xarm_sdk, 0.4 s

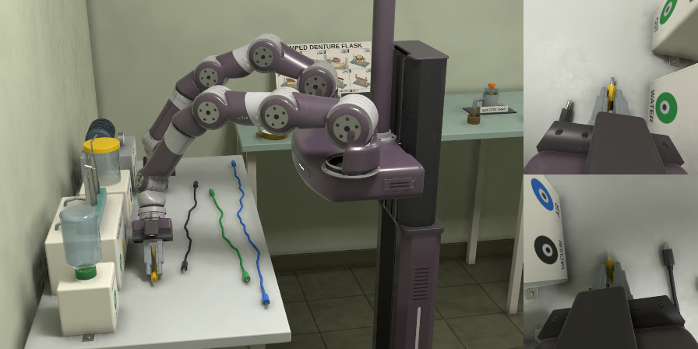R 507 -458 24, -3 -59 -81, -100 3 1, 14. L 523 115 24, 1 61 -80, 100 -3 -1, 14. Base. Camera 439 1632 843, -11 -93 -36, -99 13 -2
right.set_servo_cartesian([507.0, -458.2, 24.1, 179.1, -36.0, -90.9])
right.set_gripper_position(126)
left.set_servo_cartesian([522.6, 115.2, 23.9, -179.2, -37.2, 87.8])
left.set_gripper_position(130)
base.move(0.0, 0.0, 0.0)

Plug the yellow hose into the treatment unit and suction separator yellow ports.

right.set_servo_cartesian([505.5, -447.1, 98.6, 179.2, -35.9, -87.6])
right.set_gripper_position(4)
left.set_servo_cartesian([521.1, 110.2, 98.5, -179.5, -37.0, 84.6])
left.set_gripper_position(4)
base.move(0.0, -0.1, 0.0)
